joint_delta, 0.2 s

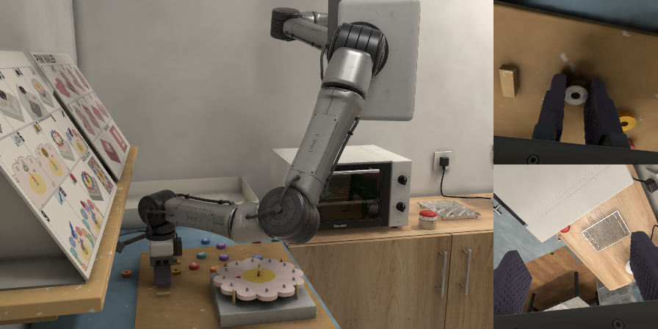R joints 108 31 72 121 72 89 26, 48 -622 488, 0 0 -100, 0 -100 0, 94. L joints 14 28 -21 86 31 -90 42, 466 328 31, 0 0 -100, 43 -90 0, 21. Torso joints 492. Base. Camera -22 1325 542, 26 -94 -21, -96 -27 -1

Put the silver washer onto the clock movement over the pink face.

R500500500501500500499500 L489507508528503484515479
